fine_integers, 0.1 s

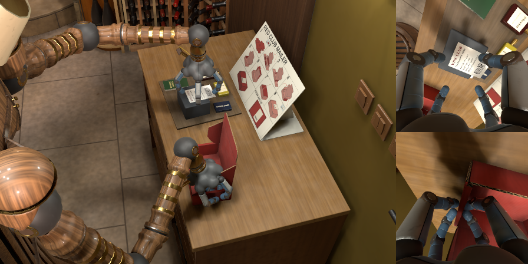R 646 -50 840, 36 -17 -92, 68 73 13, 15, tips 0 -23 172, 14 2 172, -1 12 172, -22 -9 172. L 745 385 934, 0 0 -100, 39 92 0, 111, tips 0 65 179, 65 0 179, 0 -65 179, -65 0 179. Base. Camera 224 -901 2329, 24 59 -77, 93 -38 0
64600,-4953,84029,10326,25263,-322,1544,0,-2261,17210,1446,243,17173,-88,1242,17192,-2155,-858,17207,74507,38493,93420,6314,30763,-15,11066,0,6517,17895,6508,21,17875,-25,-6508,17860,-6512,35,17896,0,0,0

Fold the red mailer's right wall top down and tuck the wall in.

64520,-4939,84055,10335,25277,-329,1513,0,-2230,17197,1476,223,17172,-31,1219,17164,-2255,-658,17207,74482,38488,93418,6294,30765,-15,11091,0,6494,17893,6562,21,17873,-25,-6542,17865,-6548,35,17900,-6,-6,-2
